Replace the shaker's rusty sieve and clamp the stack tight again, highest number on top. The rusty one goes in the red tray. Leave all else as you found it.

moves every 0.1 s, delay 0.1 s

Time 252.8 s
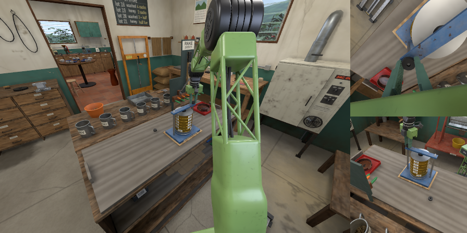C533 R531611460500600500401500487027e535496357 E490533

R500500500500539500500
R500500500500539500500
R500500500500539500500
R500500500500539500500
R500500500500539500500
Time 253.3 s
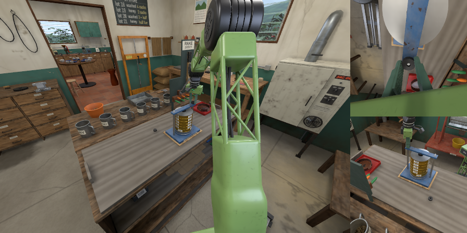C533 R531611460500600500419500558027e535496357 E490533

R500500500500539500500
R500500500500539500500
R500500500500539500500
R500500500500539500500
R500500500500539500500
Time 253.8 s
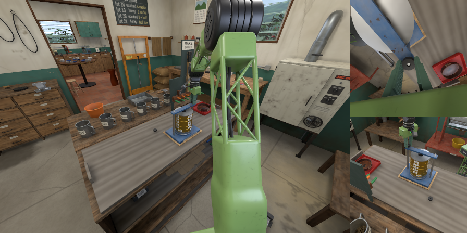C533 R531611460500600500473500596027e535496357 E490533

R500500500500539500500
R500500500500539500500
R500500500500539500500
R500500500500539500500
R500500500500539500500
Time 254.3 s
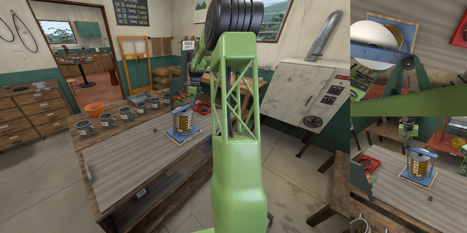C533 R531611460500600500547500588027e535496357 E490533

R500500500500539500500
R500500500500539500500
R500500500500539500500
R500500500500529500500
R500500500500512500500
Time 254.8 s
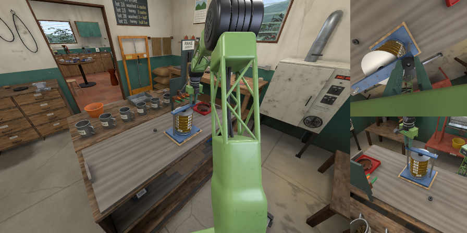C533 R531611460500600500595500532027e535496357 E490533

hold
R500500500500500500500
R500500500500500500510
hold
hold
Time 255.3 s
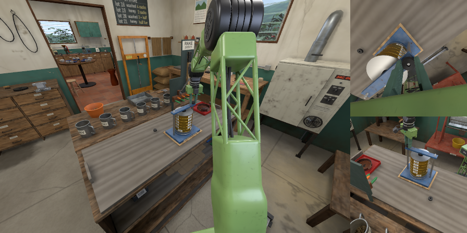C533 R531611460500600500598500522036e535496357 E490533

hold
hold
R500500500500490500500
R500500500500473500500
R500500500500464500500
R500500500500461500500
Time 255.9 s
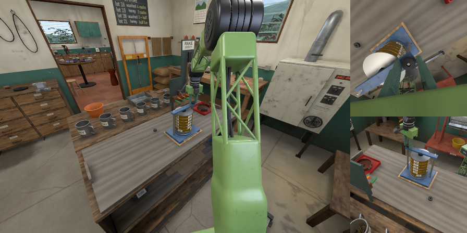C533 R531612460500600500591500541037e535496357 E490533

R500500500500461500500
R500500500500461500500
R500500500500461500500
R500500500500461500500
R500500500500461500500
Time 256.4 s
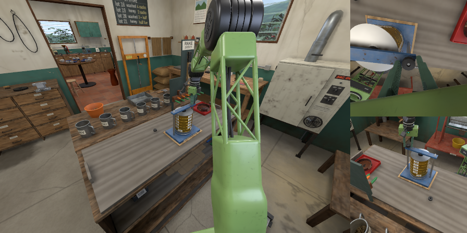C533 R531612460500600500532500595037e535496357 E490533

R500500500500461500500
R500500500500461500500
R500500500500461500500
R500500500500461500500
R500499500500461500500
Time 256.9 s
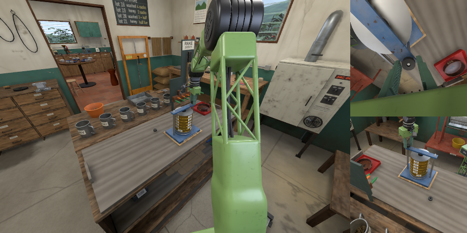C533 R531612460500600500465500594037e535496357 E490533

R500499500500462500500
R500500500500462500500
R500501500500461500500
R500500500500461500500
R500500500500461500500
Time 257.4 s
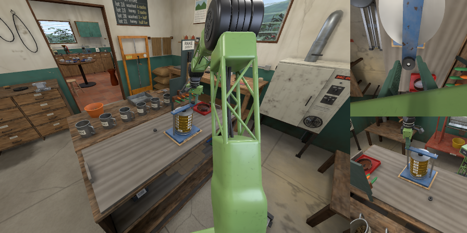C533 R531611460500600500411500545037e535495357 E490533

R500500500500461500500
R500500500500461500500
R500500500500461500500
R500500500500461500500
R500500500500461500500
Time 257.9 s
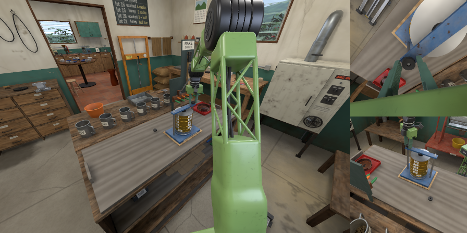C533 R531611460500600500407500464037e535495357 E490533

R500500500500461500500
R500500500500461500500
R500500500500472500500
R500500499500488500500
hold
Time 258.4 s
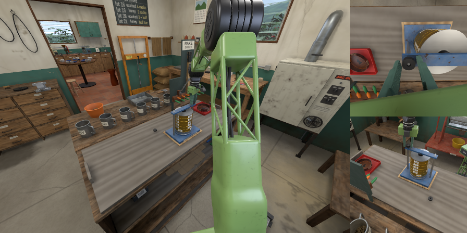C533 R531611460500600500445500417037e535496357 E490533

R500500500
R500500501500500500463
hold
hold
hold
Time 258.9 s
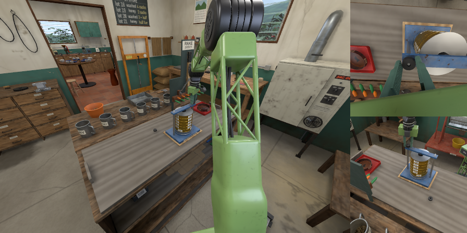C533 R531611460500600500447500415028e535496357 E490533

hold
hold
hold
R500500500500511500500
R500500500500527500500
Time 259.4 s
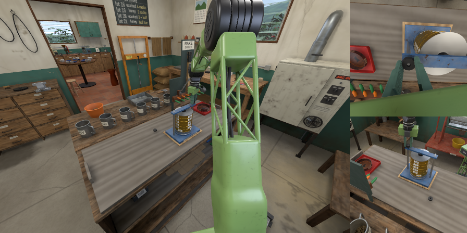C533 R531612460500600500447500415027e535496357 E490533

R500500500500536500500
R501500500500539500500
R501500500500539500500
R500500500500539500500
R500500500500539500500
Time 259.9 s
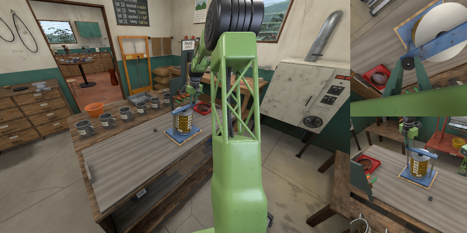C533 R531612460500600500406500465027e535495357 E490533

R500500500500539500500
R501500500500539500500
R501500500500539500500
R500500500499539500500
R500500500499539500500
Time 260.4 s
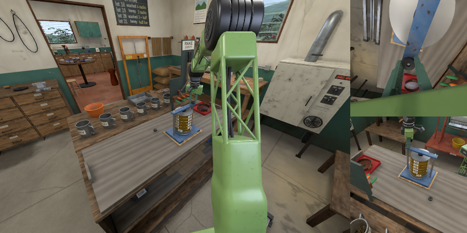C533 R531612460500600500411500545027e535496357 E490533

R500500500500539500500
R500500500500539500500
R500500500500539500500
R501500500500539500500
R501500500500539500500
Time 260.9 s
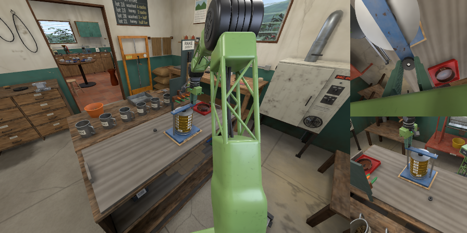C533 R531612460500600500466500594027e535496357 E490533

R500499500500539500500
R500499500500539500500
R500499500500539500500
R500500500500538500500
R500500500500526500500
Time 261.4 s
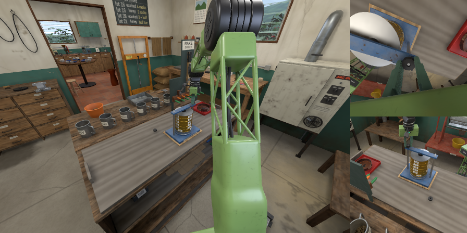C533 R531612460500600500532500595027e535496357 E490533

R500500500500511500500
hold
hold
R500500500500510500500
R500499500500516500500
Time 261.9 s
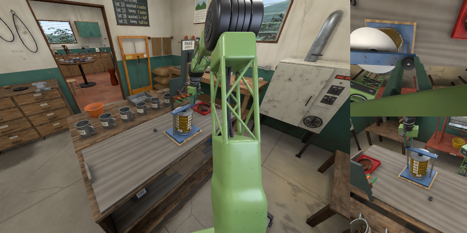C533 R531612460500600500552500585027e535496357 E490533

R500500500500512500500
hold
hold
R500500500500503500513
hold
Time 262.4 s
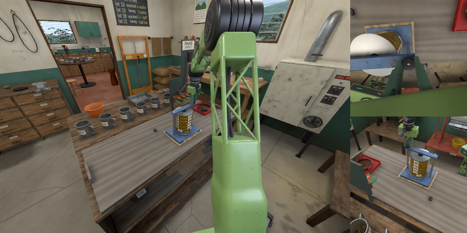C533 R531612460500600500564500577027e535496357 E490533

hold
hold
R500498500500500500500
R500491500
R499483499
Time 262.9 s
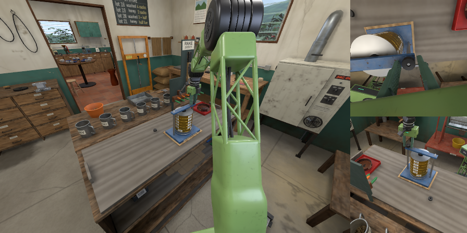C533 R531611460500600500565500576040e535496357 E490533

R495479499
R488479499500498500503
R473483498500488500500
R461488495500478500500
R454497495500471500500
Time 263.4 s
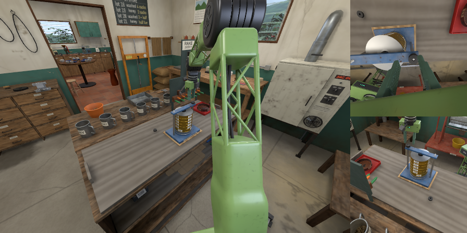C533 R524601460500600500559500581043e532493353 E490533

R454507496500466500500
R455517496500465500500
R458523495500465501500
R461528495499465501500
R463531496500465500500
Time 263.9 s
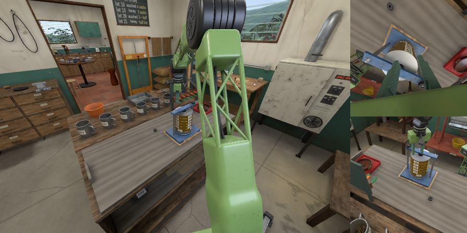C533 R500606457500600500500500600043e520494354 E490533

R464533496500465500500
R466533494500465500500
R467536495500465500500
R468536494500466501500
R469536494500466501500
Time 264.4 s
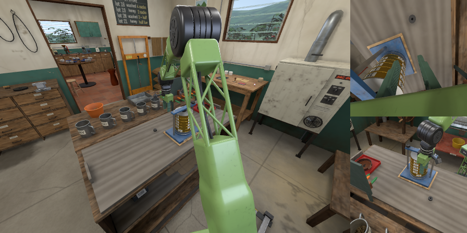C533 R480625455501600500437500577043e508501361 E490533

R470537494500465500500
R470537493500465500500
R471538493500465500500
R475539494500466500500
R479539495500469501500
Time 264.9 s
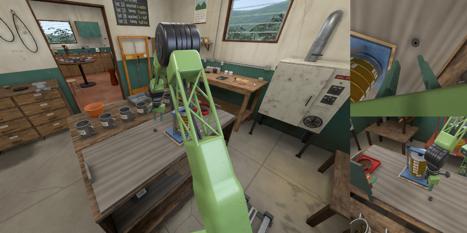C533 R462648451501600500401501514043e494512370 E490533

R487532496500479501500
R493522498500489500500
R497511499
R499504500
hold
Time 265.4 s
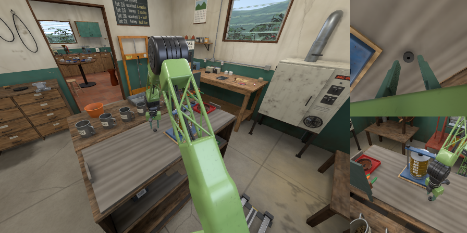C533 R456661449500600500401500486043e490517374 E490533

hold
R500507500
R500515500
R500518501
R500515500
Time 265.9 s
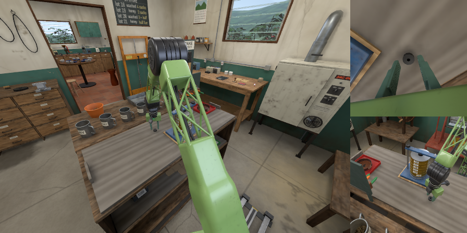C533 R456664449500600500401500487043e489518375 E490533

R500508500
R500503500
hold
R500500500500500500460
R500500500500500500460
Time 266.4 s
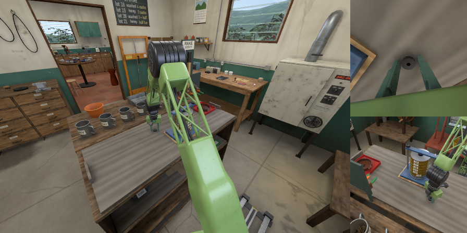C533 R456669450500600500401500487043e488521378 E490533

R500500499500500500460
hold
R500500500
hold
hold
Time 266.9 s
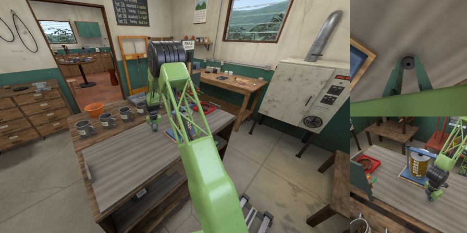C533 R456669449500600500401500487027e488520377 E490533

hold
R500495500
R500488500
R501478499500499500500
R502471499500495500500
R503467499500483500500
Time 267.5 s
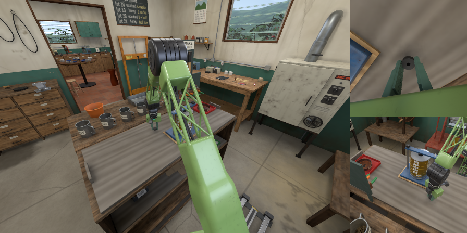C533 R457661449500600500401500485027e490516373 E490533

R504466499500471500500
R506466498500466500500
R506466497500465500500
R506466497500464500500
R507466497500464500500
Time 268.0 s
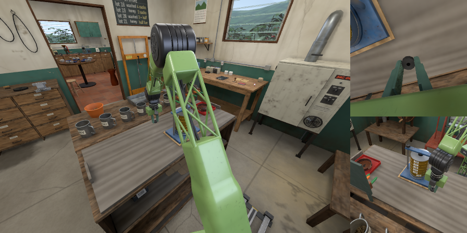C533 R459644448500600500421500439027e494508366 E490533

R508467497499464500500
R508467497500464500500
R509467496500465500500
R510466495500465500500
R511468495500464500500
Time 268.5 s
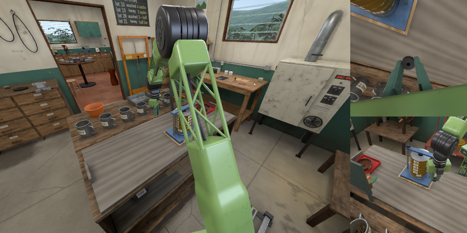C533 R464623446500600500485500401027e502498354 E490533

R512468494500464499500
R513469493500464499500
R514470493500464500500
R518472492500465500500
R521474490500465500500
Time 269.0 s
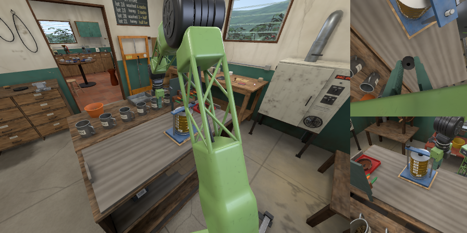C533 R471606442500600500552500415027e509491344 E490533

R524480488500464500500
R527485486500464500500
R529493485499464500500
R529500484499465499500
R527508486500467499500
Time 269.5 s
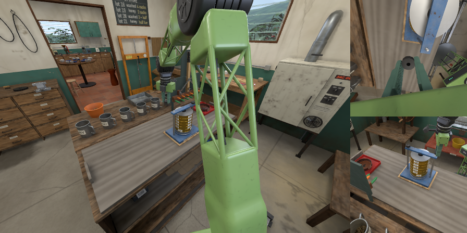C533 R486598435500600500595500468027e517485334 E490533

R523513488500470500500
R516516492500479500500
R509516495500489500500
R503510497
hold
